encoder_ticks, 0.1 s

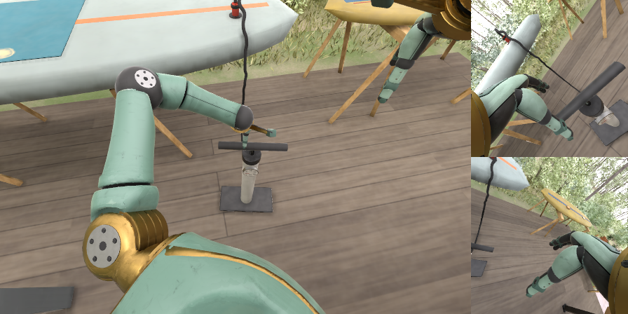R joints 148 -10 42 40 -37 -78 34, 467 -9 1017, 0 0 -100, 100 0 0, 81, tips 13 -10 103, 18 89 104, 3 90 105. L joints 115 40 39 101 -120 -57 106, 473 248 695, 0 0 -100, -85 -52 0, 81, tips 13 11 103, 17 -89 104, 4 -89 105. Torso joints 490. Camera 113 41 1216, 44 29 -85, 56 -83 0
3727,1936,2525,2501,1632,1161,2440,81,13,-10,103,18,89,104,3,90,105,3359,2499,2497,3199,685,1405,3254,81,13,11,103,17,-89,104,4,-89,105,490

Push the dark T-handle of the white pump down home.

done
